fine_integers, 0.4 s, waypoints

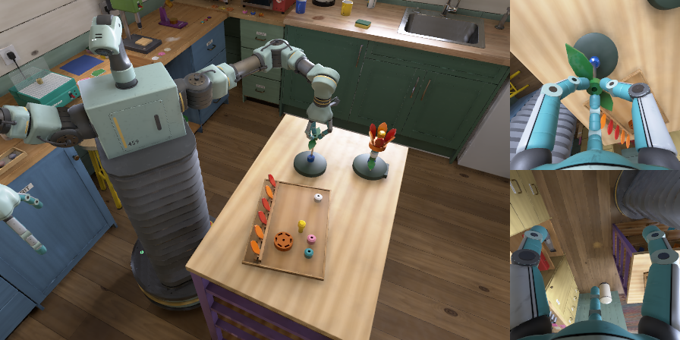R 377 -351 347, 0 0 -100, 0 100 0, 142, tips 0 -82 147, 71 41 147, -71 41 147. L 252 601 175, 0 -1 -100, 76 65 -1, 20, tips 0 17 146, 15 -9 145, -16 -9 146. Base. Camera 995 -51 991, -61 32 -73, 46 89 0
37710,-35150,34680,-28,-31410,-9,14210,0,-8182,14668,7069,4080,14675,-7070,4080,14674,25176,60060,17517,-13068,-28560,100,1956,0,1708,14574,1535,-887,14540,-1600,-933,14550,0,0,0

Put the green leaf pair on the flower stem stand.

37700,-35149,34685,-31,-31420,-22,14210,0,-8180,14669,7068,4079,14675,-7068,4079,14675,25131,60128,12806,-12948,-28609,121,456,0,734,14124,360,-342,13942,-404,-222,13943,-3,0,1
